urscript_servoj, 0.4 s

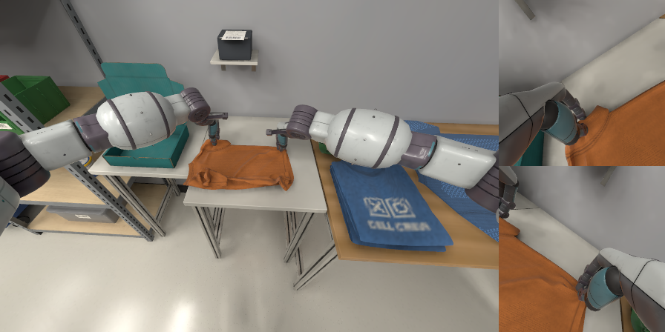R joints 97 43 -83 101 38 -66 67, 810 -138 40, 4 0 -100, 100 1 4, 0, tips 21 57 149, 30 67 154, 6 69 153. L joints 100 39 -84 88 51 -65 55, 859 159 37, -10 1 -100, -100 1 10, 0, tips 23 -52 152, 31 -71 155, 5 -66 153. Torso joints 432. Base. Head 0 48. Camera 217 0 584, 67 0 -74, 0 -100 0
servoj([1.6901, 0.7563, -1.4569, 1.7691, 0.6617, -1.1537, 1.1635]) # right
rq_move(255) # right
set_thumb([0.021, 0.057, 0.149]) # right
set_index([0.030, 0.067, 0.154]) # right
set_middle([0.006, 0.069, 0.153]) # right
servoj([1.7513, 0.6856, -1.4633, 1.5382, 0.8927, -1.1360, 0.9623]) # left
rq_move(255) # left
set_thumb([0.023, -0.052, 0.152]) # left
set_index([0.031, -0.071, 0.155]) # left
set_middle([0.005, -0.066, 0.153]) # left
set_torso([0.432])
set_base([0.000, 0.000, 0.0000])
set_head([0.0005, 0.8389])

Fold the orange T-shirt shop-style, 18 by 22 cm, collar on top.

set_thumb([0.024, 0.073, 0.142]) # right
set_index([0.029, 0.053, 0.147]) # right
set_middle([0.007, 0.064, 0.150]) # right
servoj([1.7514, 0.6855, -1.4631, 1.5375, 0.8937, -1.1359, 0.9614]) # left
rq_move(254) # left
set_thumb([0.025, -0.074, 0.142]) # left
set_index([0.029, -0.053, 0.147]) # left
set_middle([0.006, -0.062, 0.150]) # left
